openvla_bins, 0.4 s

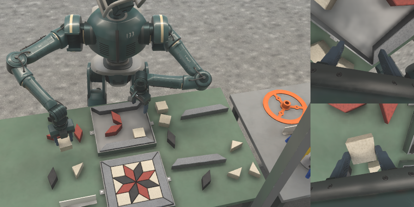R -432 177 1767, -6 66 75, 91 -27 31, 57. L -82 15 1967, -6 65 75, -69 -57 44, 78. Base. Camera 1584, 6 -65 -76

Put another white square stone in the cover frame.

201 112 150 128 136 137 107 175 142 123 131 98 93 181 128 128 128
